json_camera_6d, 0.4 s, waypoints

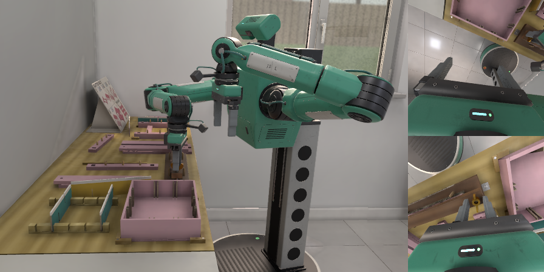R -94 102 1266, -3 97 25, -13 25 -96, 33. L 57 -26 1022, -3 97 26, -28 -25 92, 110. Base. Camera 506, 4 -97 -25
{"right": {"position": [-0.094, 0.102, 1.266], "rotation": [0.991, 0.065, -0.113, -0.126, 0.247, -0.961], "gripper": 0.033}, "left": {"position": [0.057, -0.026, 1.022], "rotation": [-0.958, 0.046, -0.282, -0.284, -0.254, 0.925], "gripper": 0.110}, "base": [0.000, 0.000, 0.000]}

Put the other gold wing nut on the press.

{"right": {"position": [-0.099, 0.064, 1.309], "rotation": [0.998, 0.021, 0.057, 0.050, 0.256, -0.965], "gripper": 0.033}, "left": {"position": [0.057, -0.026, 1.022], "rotation": [-0.958, 0.046, -0.282, -0.284, -0.253, 0.925], "gripper": 0.110}, "base": [0.000, 0.000, 0.000]}
